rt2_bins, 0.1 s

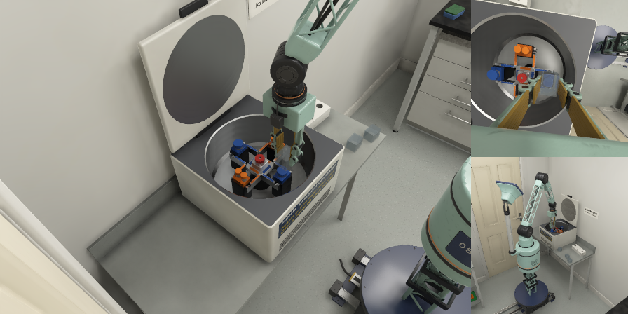R 263 -567 301, -2 0 -100, 1 100 0, 43. Base. Camera 875 -159 1167, -45 -46 -77, -66 74 -6

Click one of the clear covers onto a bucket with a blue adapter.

0 130 128 125 128 128 128 205 128 128 128
